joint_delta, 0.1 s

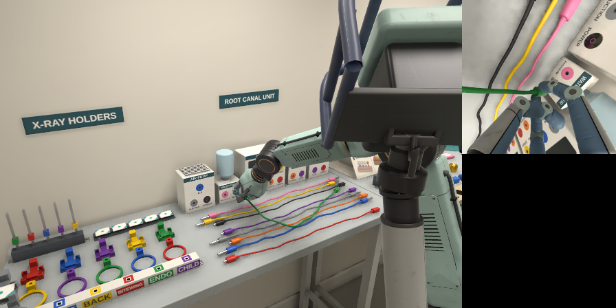R joints -17 3 99 -29 30 36, 598 115 46, 62 -1 -78, 78 0 62, 19, tips 0 28 102, 12 1 144, -13 1 145. Torso joints 20. Base. Camera -197 583 553, 83 -44 -36, -47 -88 -2

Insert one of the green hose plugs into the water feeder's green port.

R501509498493491508485t500500499i482497490m519496490
